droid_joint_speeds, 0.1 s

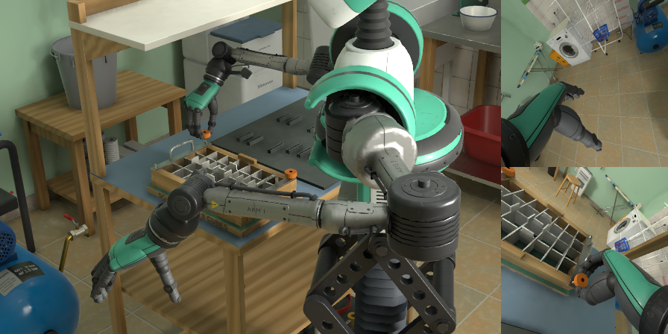R joints 35 50 -12 54 84 -82 -79, 495 -475 910, 0 0 -100, 54 84 0, 23, tips 15 27 124, 24 65 125, 7 64 125, -10 43 56, -22 42 51. L joints 88 119 -89 129 82 -50 13, 336 449 1069, 0 0 -100, -100 0 0, 96, tips 15 12 123, 21 -106 124, 4 -106 125, -13 -107 122, -28 -104 102. Torso joints 350. Base. Camera -84 1411 1833, 21 -86 -47, -98 -22 -3

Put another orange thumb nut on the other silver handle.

[-0.03, -0.01, 0.01, -0.02, 0.00, 0.02, -0.04, 0.92, 0.000, 0.000, 0.000, 0.000, 0.000, 0.000, 0.000, 0.000, 0.000, 0.000, 0.000, 0.000, 0.000, 0.000, 0.000, 0.00, -0.01, 0.00, 0.00, 0.00, 0.00, 0.00, 0.00, 0.000, 0.000, 0.000, 0.000, 0.000, 0.000, 0.000, 0.000, 0.000, 0.000, 0.000, 0.000, 0.000, 0.000, 0.000, 0.000, 0.000, 0.000, 0.00]
